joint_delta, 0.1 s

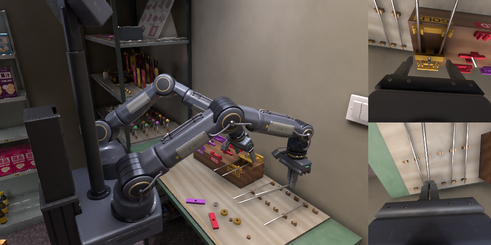R joints 6 54 -14 51 -9 71 -4, 625 -358 924, 0 0 -100, 13 99 0, 4. L joints -33 65 8 63 -54 54 71, 610 -116 938, 47 5 -88, -10 99 0, 86. Torso joints 518. Base. Camera -138 -882 1522, 45 81 -37, 87 -50 -2

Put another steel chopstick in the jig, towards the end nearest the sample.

R476468508490487554463496 L518454516553503504435460 B500500500
